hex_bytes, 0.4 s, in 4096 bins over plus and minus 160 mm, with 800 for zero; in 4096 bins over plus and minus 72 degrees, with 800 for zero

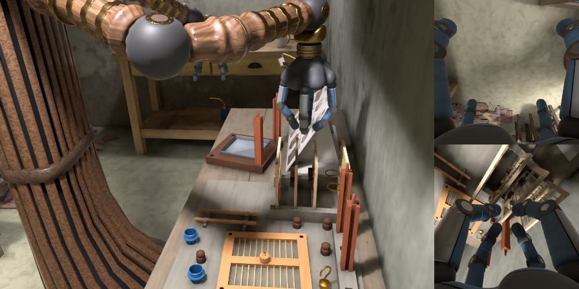R 207 400 909, 0 100 -1, 95 0 -32, 33, tips 0 -27 179, 27 0 179, 0 26 179, -26 1 179. L -72 568 2072, 0 100 0, 62 0 -79, 195, tips 0 110 179, 110 0 179, 0 -110 179, -110 0 179. Camera 673, -3 44 90, 100 7 0

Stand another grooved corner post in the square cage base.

497B257D380580377FD3F8008008008008008008008008008008008007FF800800800800800000800800800800800800800800800800800800
